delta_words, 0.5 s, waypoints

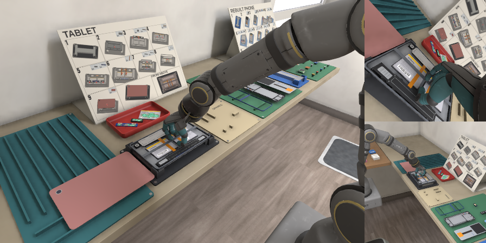R -2 428 511, 8 99 -9, -69 12 72, 10, tips 14 23 91, 15 54 88, 6 36 62. Base. Camera 1303, 2 57 82, 100 -4 0

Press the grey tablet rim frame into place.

R right 2 down 8 near 3 tipnear 1 open 4t500500500i498507507m500500500 B500500500
